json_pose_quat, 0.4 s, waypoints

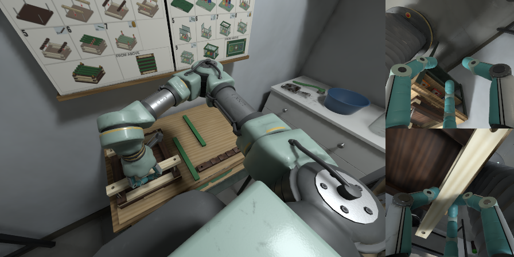R 353 -36 272, 7 -1 -100, -99 10 -7, 20, tips 0 -27 146, 8 11 141, -8 11 141. L 301 404 296, 0 -1 -100, 29 96 -1, 49, tips 0 33 147, 28 -17 146, -28 -16 147. Base. Head -34 46. Camera 92 -42 716, 57 -40 -72, -57 -82 0
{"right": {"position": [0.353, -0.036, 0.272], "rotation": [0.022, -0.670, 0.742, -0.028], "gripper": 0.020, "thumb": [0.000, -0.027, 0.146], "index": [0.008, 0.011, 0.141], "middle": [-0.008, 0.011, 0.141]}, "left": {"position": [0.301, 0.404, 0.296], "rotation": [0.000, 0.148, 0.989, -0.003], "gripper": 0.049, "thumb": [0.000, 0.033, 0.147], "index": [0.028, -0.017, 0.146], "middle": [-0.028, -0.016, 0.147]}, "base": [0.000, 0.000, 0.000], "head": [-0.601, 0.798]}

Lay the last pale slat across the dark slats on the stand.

{"right": {"position": [0.353, -0.030, 0.270], "rotation": [0.024, -0.670, 0.741, -0.027], "gripper": 0.005, "thumb": [0.000, -0.009, 0.139], "index": [0.003, 0.001, 0.137], "middle": [-0.003, 0.001, 0.136]}, "left": {"position": [0.300, 0.402, 0.297], "rotation": [0.000, 0.149, 0.989, -0.002], "index": [0.028, -0.017, 0.147], "middle": [-0.028, -0.017, 0.147]}, "head": [-0.600, 0.797]}
